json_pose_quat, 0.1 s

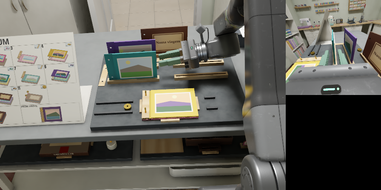R 598 185 994, 3 98 -17, 100 -3 0, 30. Base. Camera -198 222 1586, 72 4 -69, -2 -100 -8
{"arm": {"position": [0.598, 0.185, 0.994], "rotation": [0.448, -0.551, -0.533, -0.461], "gripper": 0.030}, "base": [0.000, 0.000, 0.000]}

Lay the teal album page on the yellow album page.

{"arm": {"position": [0.598, 0.195, 0.992]}}
